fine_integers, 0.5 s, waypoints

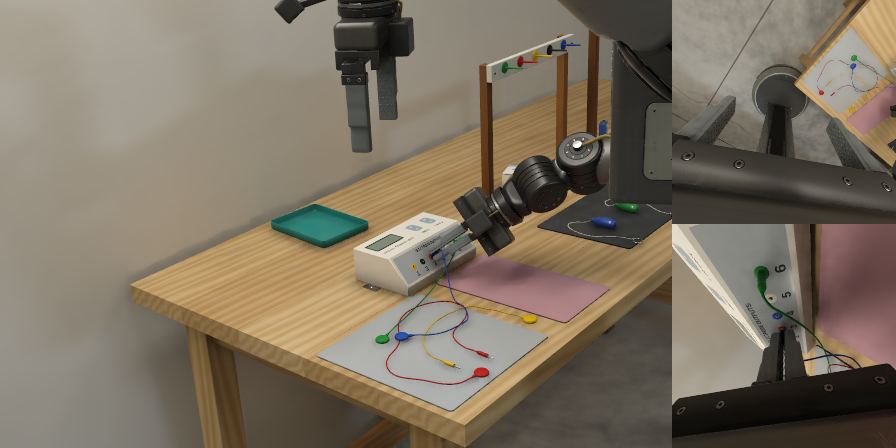R 419 -432 49, 81 15 -56, -58 29 -76, 4. L 383 61 426, 0 0 -100, 0 -100 0, 110. Camera 127 1011 713, 29 -88 -38, -96 -28 -8
41855,-43192,4866,-13948,17303,-5587,445,38310,6129,42648,-31408,-17,17,11000

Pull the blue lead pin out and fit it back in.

40594,-42617,6022,-13940,17287,-5604,45,38212,6180,42675,-31414,-28,4,11000
